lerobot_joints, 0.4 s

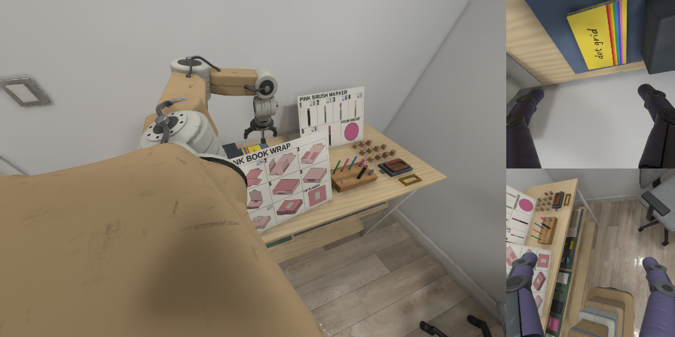R joints 131 40 -74 120 -84 13 -88, 403 -154 491, 59 35 -73, 10 -93 -36, 126, tips 0 -74 146, 0 74 147. L joints 105 87 -111 100 -79 -32 86, 311 669 169, 17 49 -85, -96 28 -3, 117, tips 0 67 146, 0 -67 147. Torso joints 552. Base. Head 69 46. Camera 46 77 622, 25 65 -72, 93 -36 0
{"right_j1.pos": 131.5, "right_j2.pos": 39.6, "right_j3.pos": -73.7, "right_j4.pos": 120.2, "right_j5.pos": -84.0, "right_j6.pos": 13.2, "right_j7.pos": -87.6, "right_grip.pos": 100, "right_thumb_x.pos": 0.0, "right_thumb_y.pos": -74.4, "right_thumb_z.pos": 146.1, "right_index_x.pos": 0.0, "right_index_y.pos": 73.6, "right_index_z.pos": 146.7, "left_j1.pos": 105.3, "left_j2.pos": 87.1, "left_j3.pos": -111.3, "left_j4.pos": 100.1, "left_j5.pos": -79.3, "left_j6.pos": -31.8, "left_j7.pos": 85.6, "left_grip.pos": 93, "left_thumb_x.pos": 0.0, "left_thumb_y.pos": 67.2, "left_thumb_z.pos": 146.3, "left_index_x.pos": 0.0, "left_index_y.pos": -66.8, "left_index_z.pos": 146.6, "t1.pos": 551.6, "forward.pos": 0.0, "left.pos": 0.0, "turn_left.pos": 0.0, "pan.pos": 68.8, "tilt.pos": 45.9}

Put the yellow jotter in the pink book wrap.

{"right_j1.pos": 131.5, "right_j2.pos": 39.7, "right_j3.pos": -73.6, "right_j4.pos": 120.3, "right_j5.pos": -84.0, "right_j6.pos": 13.3, "right_j7.pos": -87.5, "right_grip.pos": 100, "right_thumb_x.pos": 0.0, "right_thumb_y.pos": -74.4, "right_thumb_z.pos": 146.1, "right_index_x.pos": 0.0, "right_index_y.pos": 73.6, "right_index_z.pos": 146.8, "left_j1.pos": 97.7, "left_j2.pos": 80.5, "left_j3.pos": -114.4, "left_j4.pos": 89.4, "left_j5.pos": -75.2, "left_j6.pos": -25.7, "left_j7.pos": 96.0, "left_grip.pos": 93, "left_thumb_x.pos": 0.0, "left_thumb_y.pos": 67.1, "left_thumb_z.pos": 146.3, "left_index_x.pos": 0.0, "left_index_y.pos": -67.1, "left_index_z.pos": 146.5, "t1.pos": 551.6, "forward.pos": 0.1, "left.pos": 0.0, "turn_left.pos": 0.0, "pan.pos": 68.7, "tilt.pos": 45.9}
